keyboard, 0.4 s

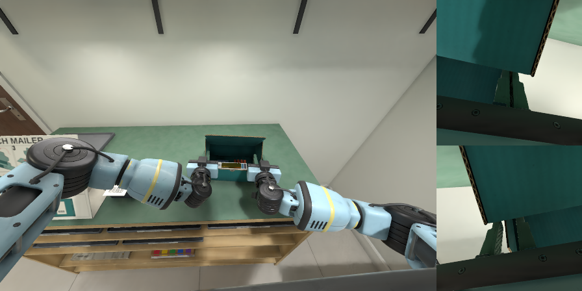R 172 435 436, 9 16 98, -100 0 9, 22. L -50 430 455, 7 15 99, -100 1 7, 2. Base. Head -4 40. Camera 1419, 0 64 77, 100 0 0

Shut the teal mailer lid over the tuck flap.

R> d9 r17 s36 k4 q4 l4 z18 L> x2
